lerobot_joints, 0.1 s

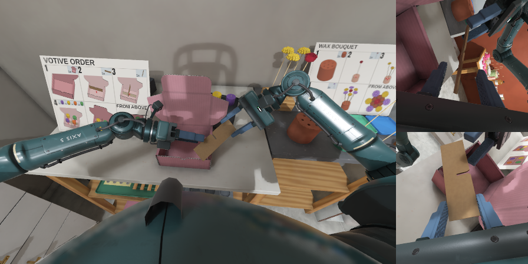R joints 32 51 -27 109 -82 81 -104, 423 -167 145, 2 73 -69, 62 53 58, 47. L joints 64 39 -85 105 -48 32 -13, 391 -55 145, -11 -94 -32, -56 -20 81, 50. Torso joints 435. Base. Head -9 49. Camera 106 -12 510, 65 -10 -76, -16 -99 0
{"right_j1.pos": 31.8, "right_j2.pos": 50.5, "right_j3.pos": -27.0, "right_j4.pos": 108.8, "right_j5.pos": -81.7, "right_j6.pos": 80.6, "right_j7.pos": -104.0, "right_grip.pos": 43, "left_j1.pos": 63.7, "left_j2.pos": 38.7, "left_j3.pos": -85.0, "left_j4.pos": 104.9, "left_j5.pos": -48.5, "left_j6.pos": 32.1, "left_j7.pos": -12.9, "left_grip.pos": 45, "t1.pos": 434.9, "forward.pos": 0.0, "left.pos": 0.0, "turn_left.pos": 0.0, "pan.pos": -9.1, "tilt.pos": 49.1}

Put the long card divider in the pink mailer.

{"right_j1.pos": 31.8, "right_j2.pos": 50.5, "right_j3.pos": -27.0, "right_j4.pos": 108.8, "right_j5.pos": -81.7, "right_j6.pos": 80.7, "right_j7.pos": -104.0, "right_grip.pos": 37, "left_j1.pos": 63.7, "left_j2.pos": 38.0, "left_j3.pos": -85.1, "left_j4.pos": 104.5, "left_j5.pos": -48.6, "left_j6.pos": 32.0, "left_j7.pos": -12.8, "left_grip.pos": 45, "t1.pos": 434.9, "forward.pos": -0.2, "left.pos": 0.0, "turn_left.pos": 0.0, "pan.pos": -9.0, "tilt.pos": 49.1}
